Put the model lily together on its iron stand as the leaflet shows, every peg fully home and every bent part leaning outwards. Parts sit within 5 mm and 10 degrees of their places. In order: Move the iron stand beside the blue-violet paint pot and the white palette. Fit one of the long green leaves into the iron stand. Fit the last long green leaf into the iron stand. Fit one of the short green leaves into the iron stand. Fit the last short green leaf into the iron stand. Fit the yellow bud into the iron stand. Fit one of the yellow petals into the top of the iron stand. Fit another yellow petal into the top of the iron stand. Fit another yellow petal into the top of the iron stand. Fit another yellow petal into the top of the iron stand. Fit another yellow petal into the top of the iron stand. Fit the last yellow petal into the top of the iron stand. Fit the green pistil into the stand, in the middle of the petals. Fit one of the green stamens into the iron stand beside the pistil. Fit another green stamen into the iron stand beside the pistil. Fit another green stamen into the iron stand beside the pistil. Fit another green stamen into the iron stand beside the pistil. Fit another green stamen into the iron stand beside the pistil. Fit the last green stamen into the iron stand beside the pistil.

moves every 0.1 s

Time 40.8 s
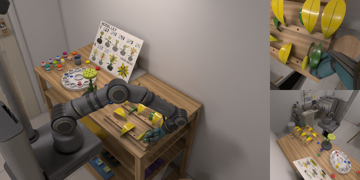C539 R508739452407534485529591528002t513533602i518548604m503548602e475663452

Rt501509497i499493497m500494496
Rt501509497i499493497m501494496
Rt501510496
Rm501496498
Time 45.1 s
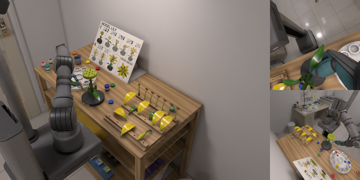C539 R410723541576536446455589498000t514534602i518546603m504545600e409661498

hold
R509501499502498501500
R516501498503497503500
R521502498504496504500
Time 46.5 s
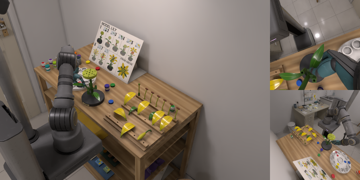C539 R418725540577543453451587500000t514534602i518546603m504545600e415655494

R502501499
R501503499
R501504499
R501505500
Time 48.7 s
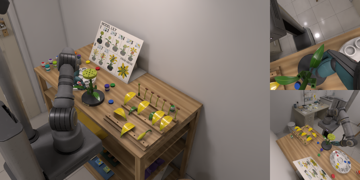C539 R418730540576543452451587500000t514534602i518546603m504545600e415657496

hold
hold
Rt500495500i500503500m500504501
Rt501495500i499503500m500504500
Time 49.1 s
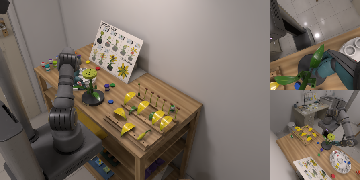C539 R419730540576543452451587500000t514534602i518547603m504545600e415657496

Rt502494500i499503500
Rt500493501i499503500m500504501
Rt499496501i500504500m500506503
Ri501505501
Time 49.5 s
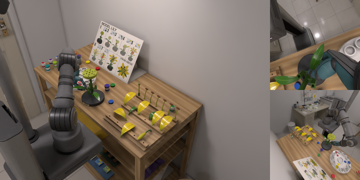C539 R419730540576543452451587500012t514526603i517551603m504551602e415657496

Rt499499501i501502501m499502502
Rt499499501m499501501
Rt499499501i500499501m499501502
Ri500500501
Ri500501501
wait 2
R497497507t500496500i500504500m500503500
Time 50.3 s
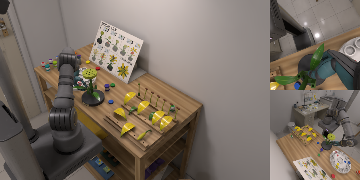C539 R419730540576543452451587500017t513525604i517554605m503555605e415657496

R493493515
R491484520t500497500
R490475520501501500500i500501500
R491461515503503498500
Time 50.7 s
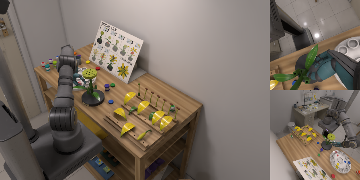C539 R416727546576543452451587500024t513521604i517558605m503558605e413661498

R490451510507507496500
R490447507512512494500
R491448506516518492500
R498454507519523490500
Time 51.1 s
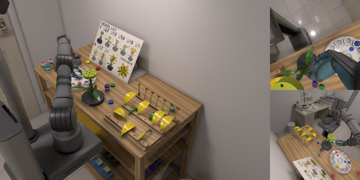C539 R413712549573545449456589515024t513521604i517558605m503558605e410658496

R506461508520527490500
R517467509521529490500
R527472509520530491500
R536475509519531491500
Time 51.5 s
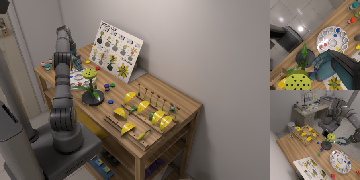C539 R416701551561549438475586544024t513521604i517558605m503558605e411653493

R543479508518532491500
R549486507517533491500
R553492505516533492500
R557500503515533492500
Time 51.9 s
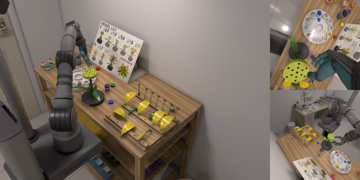C539 R429696553543557430503577564024t513521604i517558605m503558605e416651492

R558506500514532492500
R560511497514532491500
R561513494513533491500
R562513491512533491500
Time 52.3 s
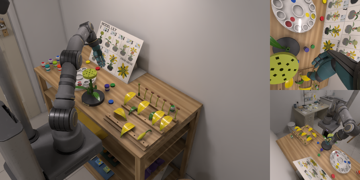C539 R446698553523564427533565568024t513521604i517558605m503558605e422649491

R562513488512533491500
R562513486511533491500
R561512482511534490500
R560512479510534490500
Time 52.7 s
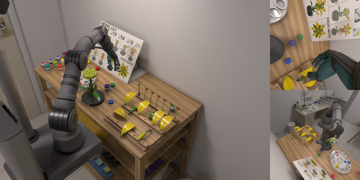C539 R465703549503572430562553557024t513521604i517558605m503558605e428649489

R559512477510534490500
R558511474510534489500
R556511472509534489500
R554511470508534489500
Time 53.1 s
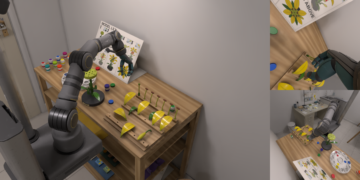C539 R482707541487579440585540535024t513521604i517558605m503558605e433649488

R553512468508534489500
R550514466507534488500
R548516465507534488500
R545518464507534487500
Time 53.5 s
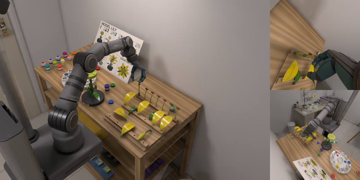C539 R497711531477585453596527503024t513521604i517558605m503558605e438650487

R543519463507534487500
R540520462506534487500
R538521461505534487500
R535522461505534486500
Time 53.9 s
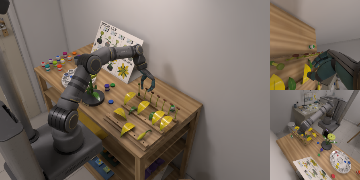C539 R510718520475591468594515469024t513521604i517558605m503558605e443652486

R533523461505534486500
R530523463504532486500
R527524465503529487500
R522523470503525488500
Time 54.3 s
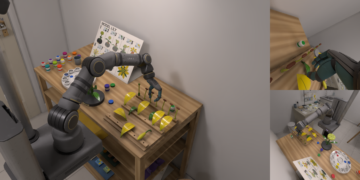C539 R520725509480596481578504438024t513521604i517558605m503558605e447656487

R518521475502520490500
R511514483502514493500
hold
hold
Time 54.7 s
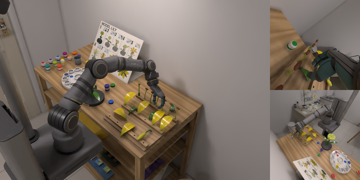C539 R524731503485598486566499425024t513521604i517558605m503558605e449659487

R501501499
hold
hold
Rt505502500m500496500
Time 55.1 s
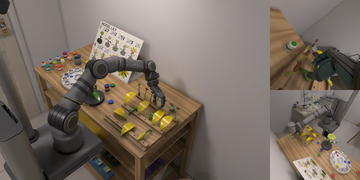C539 R524731503486598486565499424024t513521604i517558605m503558605e449659487

Rm500493497
Rm500493497
Rm501493497
Rt501501500m501493497
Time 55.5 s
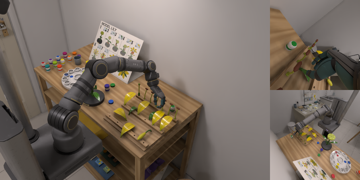C539 R524731503486598486565499424018t517523604i517558605m504549602e449659487

Rm501494496
Rm500494496
Rm500494496
Rm500494496
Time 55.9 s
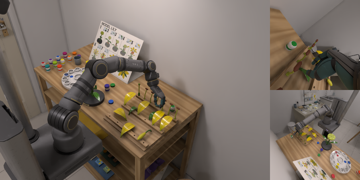C539 R524731503486598486565499424014t518523605i517558605m504541597e449659487

Rm500494496
Rm500495495
Rm500495495
Rm500495495
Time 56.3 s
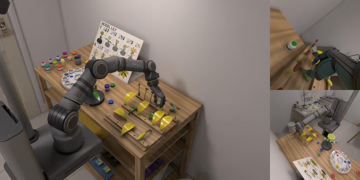C539 R524731503486598486565499424010t518524605i517558605m504534591e449659487

Rm500495495
Rm500496495
Rm500496495
Rm500496495
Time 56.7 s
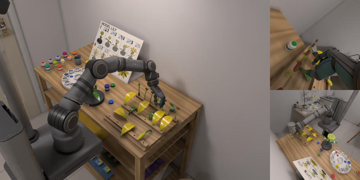C539 R524731503486598486565499424007t518524605i517558605m504529585e449659487

Rm500496495
Rm500497495
hold
Rm500499497
Rm500500497
hold
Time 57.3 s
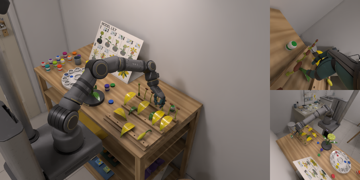C539 R524731503486598486565499424006t518523604i517558605m504525577e449659487

Rm500500498
Rm500500498
Rm500500498
Rm500500498
Rm500500498
Rm500500498
R500501499
R501509500500499499500m500501498
R501517500501499499500
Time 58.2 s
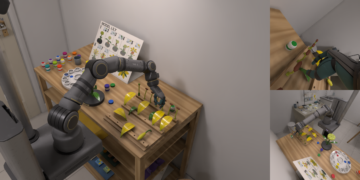C539 R524732503486598486565499424006t518523604i517558605m504525572e449660487

R500523499
R499524498501499499500m500501498
R498522498
R498519498m500500498
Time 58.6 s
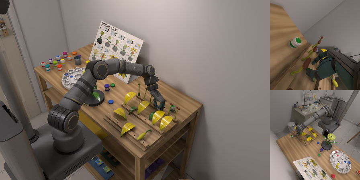C539 R524739502487598486566498425006t518523604i517558605m504527570e450662488

R499515498m500500498
R499512498
R499508498m500501498
hold
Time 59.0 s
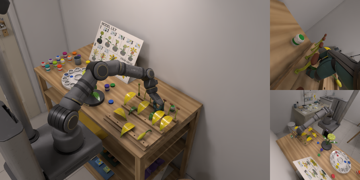C539 R524743502487598487566498425006t518523604i517558605m504527568e450663489

hold
Rm500501498
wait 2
Rt499505500i501497500m500501498
R501500500t500508499i501494499
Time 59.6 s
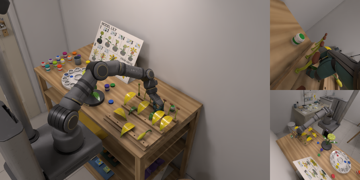C539 R523744502487598487566498425006t518524605i518557605m504528565e450663489

Rt500508499i501494499
Rt501508498i500494498
Rt501508498i500494498
Rt501508498i499494498
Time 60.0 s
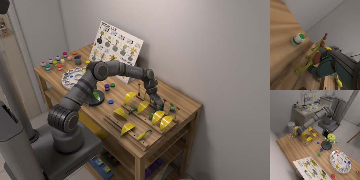C539 R524744502487598487566498425000t518533603i519551604m504529563e450664489

Rt501508498
Rt502509497
hold
hold
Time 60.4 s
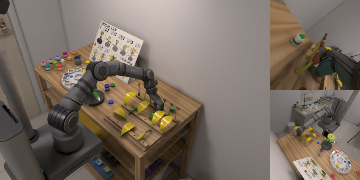C539 R524744502487598487566498425000t519535603i518552604m504529563e450664489

R500490499
R500480499
R500472499
R500469499
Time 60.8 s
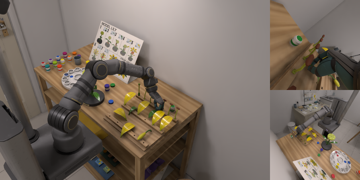C539 R524739502487598487567499425000t520535603i518552604m504529563e449661488

R500470500
R500473500
R501482500
hold
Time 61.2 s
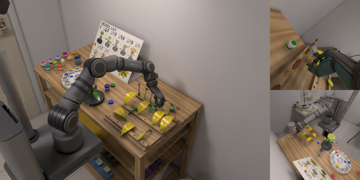C539 R523731502487598487566499425000t520535603i518552604m504529563e448657487

R501496499
hold
hold
hold
R497490495502508502500
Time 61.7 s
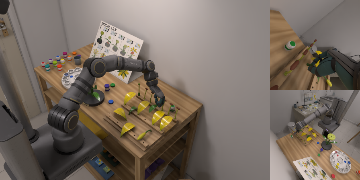C539 R524730502487598487566498425000t520535603i518552604m504529563e448657487

R495481491505516504500
R492474485507526506500
R490473482509532507500
R488478479509536509500
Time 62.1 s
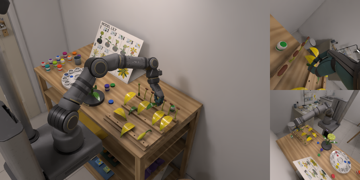C539 R521724499481598496548506413000t520535603i518552604m504529563e450655483

R487485478510538509500
R487492477510539510500
R486497476511540510500
R485500476511541510500
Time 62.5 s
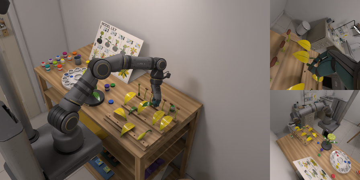C539 R517720493474595517508520402000t520535603i518552604m504529563e454653478

R485501476511541510500
R485503476511541510500
R485505476511540510500
R484506476511540510500
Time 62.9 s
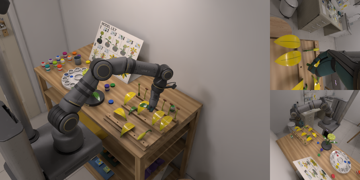C539 R512721486478589539464530412000t520535603i518552604m504529563e457649472

R484507477511540510500
R483507477511541510500
R483507477510541510500
R483507477510541510500
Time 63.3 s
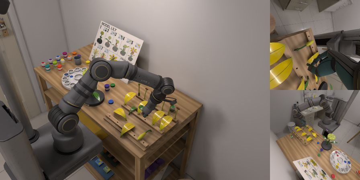C539 R507723480490582557427533440000t520535603i518552604m504529563e457644465

R483507478510540509500
R483507478511540509500
R483507479511540509500
R483507479511540510500
